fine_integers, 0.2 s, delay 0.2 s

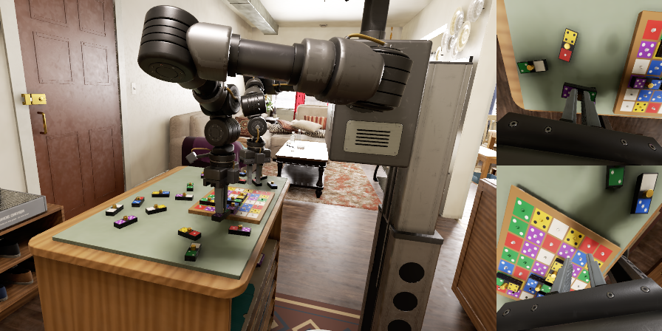R 375 -172 78, 0 0 -100, -76 -65 -1, 26. L 400 157 98, 0 0 -100, -19 -98 0, 9. Base. Camera 179 870 413, 20 -95 -25, -97 -22 5
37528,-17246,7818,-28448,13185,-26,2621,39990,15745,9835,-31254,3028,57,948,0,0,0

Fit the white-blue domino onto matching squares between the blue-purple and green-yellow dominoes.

34874,-24208,7804,-20553,23761,98,2621,42655,4208,9905,-29972,-9543,13,0,-4,0,3
